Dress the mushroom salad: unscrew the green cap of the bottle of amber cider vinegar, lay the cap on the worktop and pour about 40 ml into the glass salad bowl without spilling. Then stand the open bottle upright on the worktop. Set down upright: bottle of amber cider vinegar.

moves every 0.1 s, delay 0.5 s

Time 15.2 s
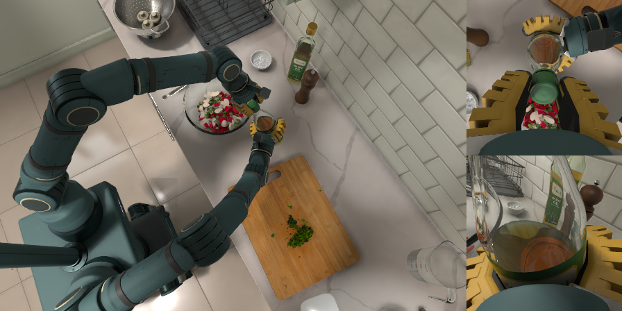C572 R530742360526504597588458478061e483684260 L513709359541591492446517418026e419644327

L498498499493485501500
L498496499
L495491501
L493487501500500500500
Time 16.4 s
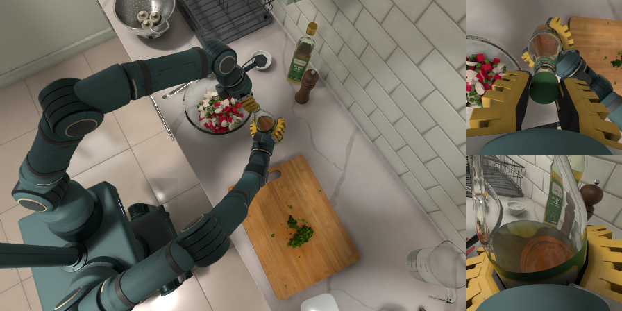C572 R530742360526504597588459478061e483684260 L510702359541591493529480406026e419641320

R503499500 L482512492502502506500
R504498500500501500500 L475518487503504509500
R505497500 L473525482504505510500
R505498501 L473531478504505511500
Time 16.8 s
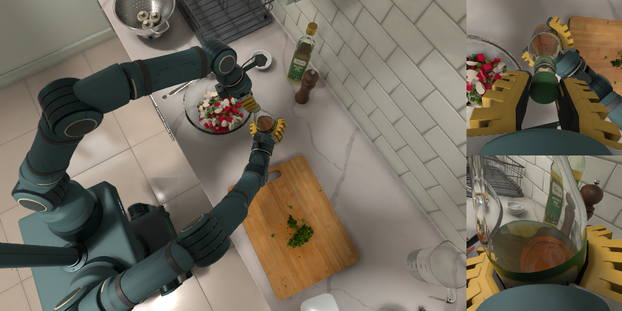C572 R530742360526504597588459478061e483684260 L510702359541591493528480406026e418641320

R505498501499501500500 L475536476503504512500
R504498501 L479538476502504511500
R505498501500501499500 L480542476502505511500
R505499500 L483544476503504510500
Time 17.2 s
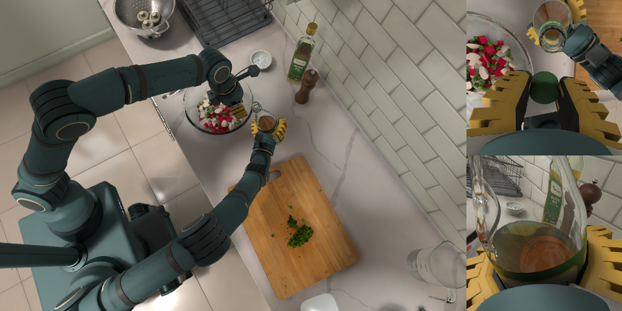C572 R531742360526504596588459477061e483684260 L502709355531595494526486405026e416639318

R504499500500501500500 L486547477502504509500
R504498500 L488548479501503508500e524516481
R503498501 L489552483501502505500
R502498500499501500500 L493551486501501503500
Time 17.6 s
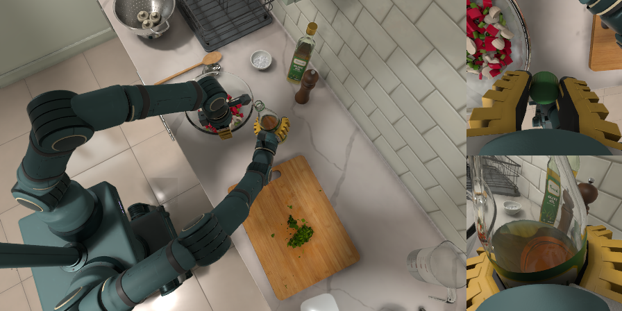C572 R533742361527504596588458477061e483685260 L491725345515599497521494402026e417638312

L495545491
R500498501500500500500 L497539494
L498528497
L499518498
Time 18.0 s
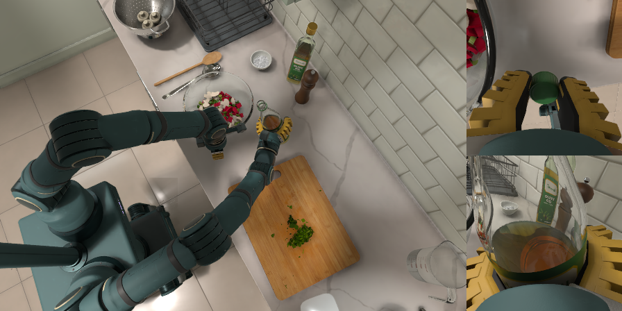C572 R536742361528503596588458475061e483687261 L485749334501600500516500401026e428645303

L499510499
L499504500500500500520
hold
hold
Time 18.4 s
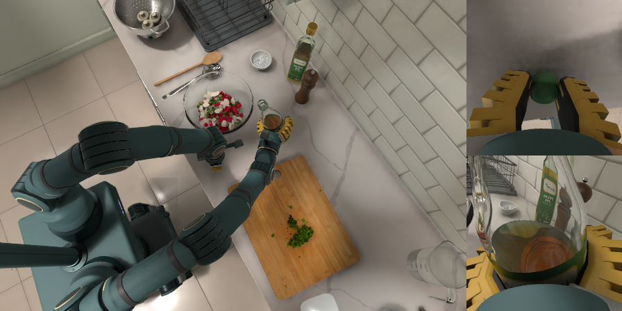C572 R536742361529504596587458475061e483687261 L483765332500600500516500401026e435652303

hold
hold
hold
hold
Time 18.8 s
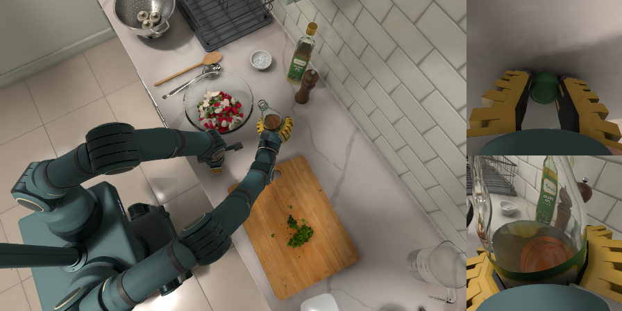C572 R536741361529504596587458475061e483687261 L483768331500600500516500401026e437654304

hold
hold
L500497500
L500492500
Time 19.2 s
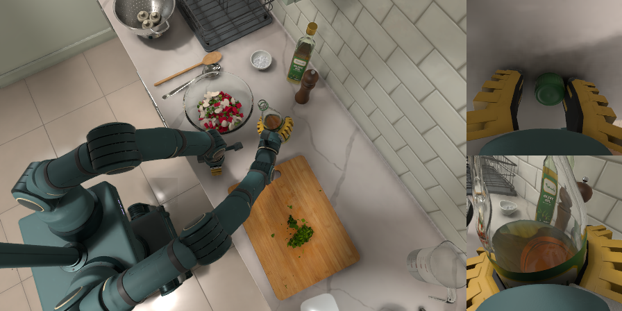C572 R536742361529504596587458475061e483687261 L483769331500600500516500401042e437655304

L500485499
L500479499500500499500
R498498500500500501500 L501471500501501497500
R497499501500501502500 L501465501502500495500
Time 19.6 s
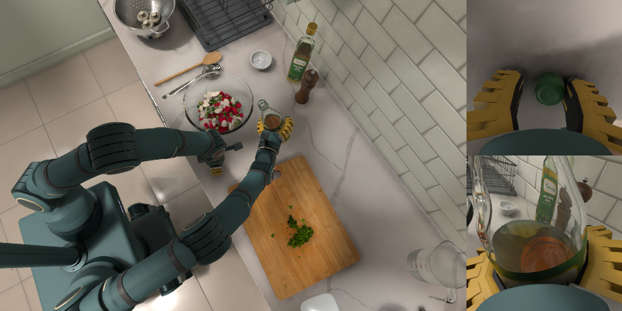C572 R536742361529504596587458475061e483687261 L483769331500600500516500401042e437654304

R497499503500501502500 L502462500503500492500
R497500505500501501500 L502465501503500489500
R498500505499502499500 L504470501504500487500e475480494
R499501506498503497500 L504474502504500486500e477483494
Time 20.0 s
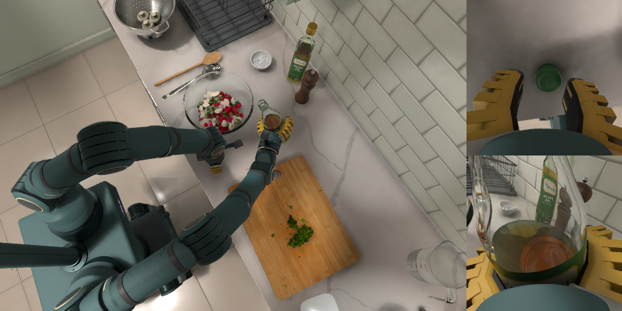C572 R536742361529504596588459475061e483687261 L483761331501600500516500401042e434651303

R500500505497503493500 L505480501505500486500e480486499
R501500504496502489500 L505487502504500487500e484490505
R503499504495502487500 L504493502503500490500e489494506
R505500502494502486500 L503496502503500492500
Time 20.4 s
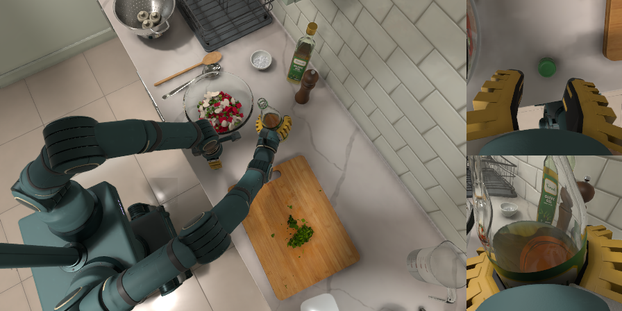C572 R535742363530504595588461473061e483687262 L484746332515599504516502401042e424641301

R504498501494502485500 L502499500502500495500
R504498500494503484500 L501500500501500497500
R503497502493503484500 L500500500
R503497502493502484500
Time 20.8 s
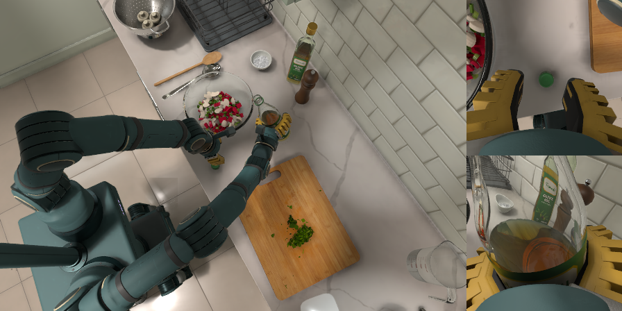C572 R535743365534504594581449472061e481687265 L487738333534593510516505401042e415635301

R502496501494501485500
R501497500494501484500
R500497500493501484500
R499496501493501484500
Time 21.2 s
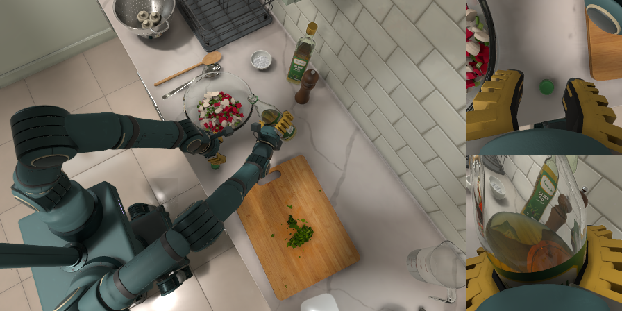C572 R537743366539504592566429475061e479687268 L488738333540591512517506402042e413634302

R499495500494501484500
R499496501494500485500
R499497500495500488500
R498496501496500490500
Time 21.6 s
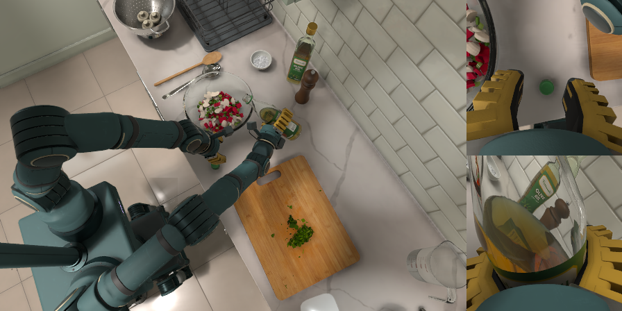C572 R538742366541503591547414482061e476687271 L488738333540591512517506402042e413634302

R499497500497500493500
R499498500498500496500
R500498500499500498500
hold
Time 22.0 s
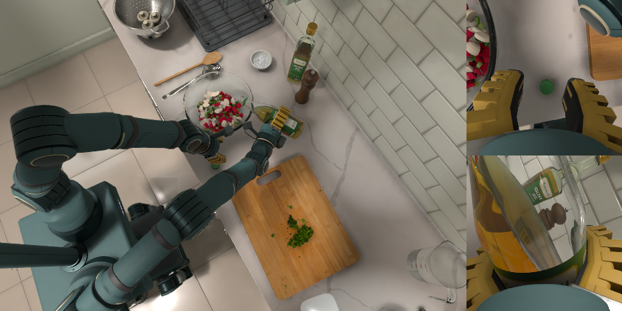C572 R538741367543502590526404490061e473686274 L488738333540591512517506402042e413634302

hold
hold
hold
hold
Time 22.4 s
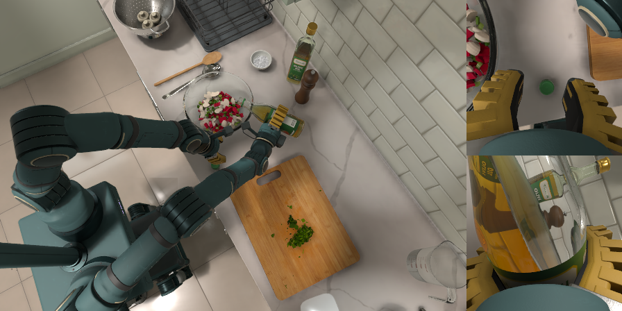C572 R538740367543501590517402493061e472685276 L488738333540591512517506402042e413634302

hold
hold
hold
hold
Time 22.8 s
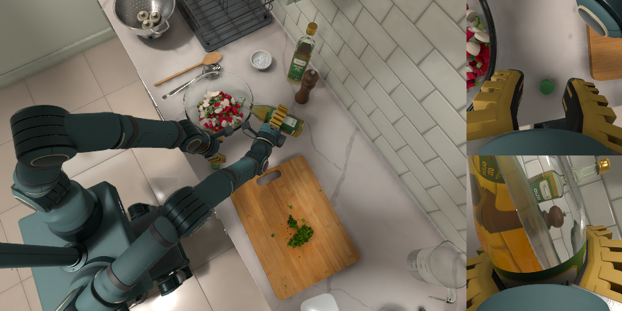C572 R538740367543501590517402493061e471685276 L488738333540591512517506402042e413634302

hold
hold
hold
hold
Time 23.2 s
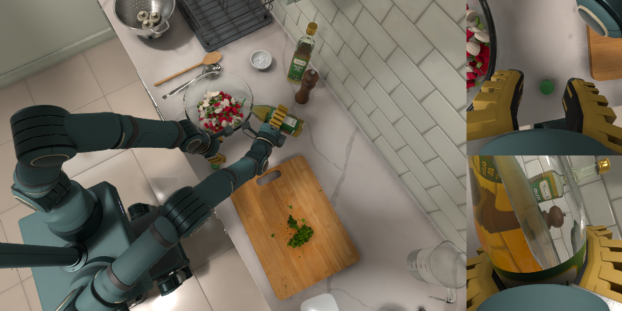C572 R538740367543501590517402493061e471685276 L488738333540591512517506402042e413634302

hold
hold
hold
hold
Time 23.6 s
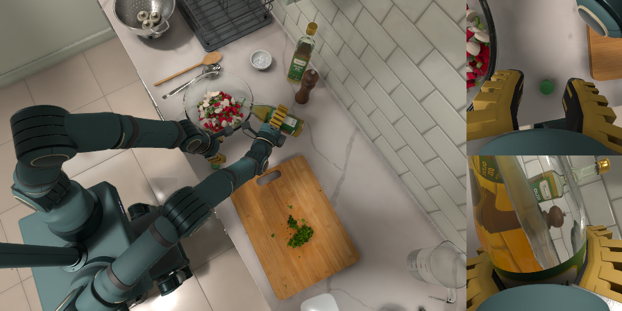C572 R538740367543501590517402493061e471685276 L488738333540591512517506402042e413634302

hold
hold
hold
hold
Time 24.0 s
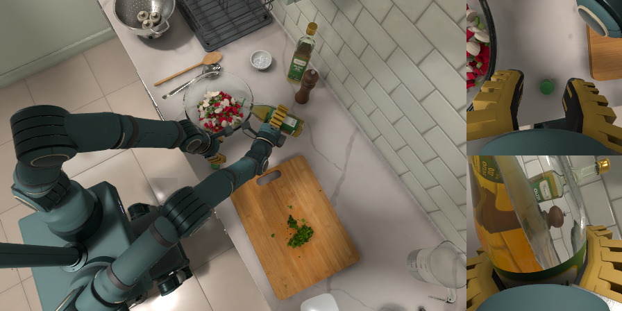C572 R538740367543501590517402493061e471685276 L488738333540591512517506402042e413634302

hold
hold
hold
R500495499498500497500
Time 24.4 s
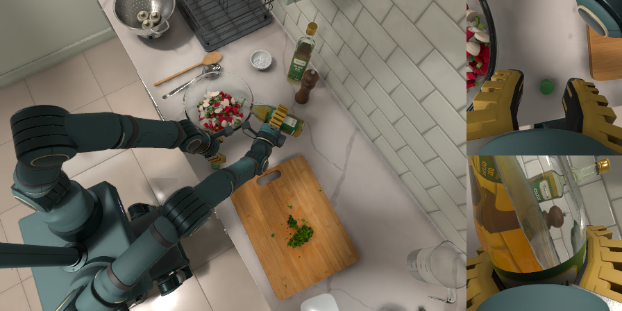C572 R538740367543501590517402493061e471685276 L488738333540591512517506402042e413634302

R500491499497500494500
R500488500497500493500
R499490500497500493500
R500493499498500495500
